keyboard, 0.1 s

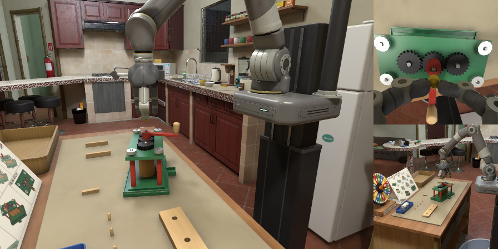R -136 183 769, -1 100 3, -12 -3 99, 9, tips 0 -20 159, 30 100 174, 0 13 161, -30 95 176. Base. Camera 412, 0 26 96, 100 0 0

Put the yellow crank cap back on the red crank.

> x9
